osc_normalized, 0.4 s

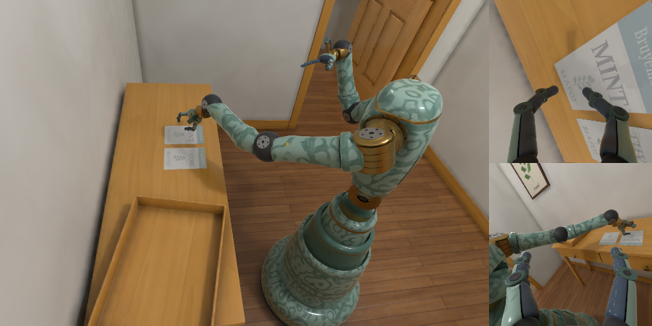R 344 -107 286, 11 99 -7, 92 -13 -36, 83, tips 0 -50 96, 0 49 97. L 647 207 48, 63 13 -77, -75 -16 -64, 26, tips 0 18 96, 0 -18 97. Camera 34 823 779, 33 -61 -72, -80 -58 12

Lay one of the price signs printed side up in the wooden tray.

[-0.002, 0.003, 0.001, 0.000, 0.000, 0.000, -1.00, 0.000, 0.000, 0.000, 0.000, 0.000, 0.000, 0.006, -0.013, -0.127, 0.014, -0.089, -0.077, 0.38, 0.000, 0.000, 0.000, 0.000, 0.000, 0.000]
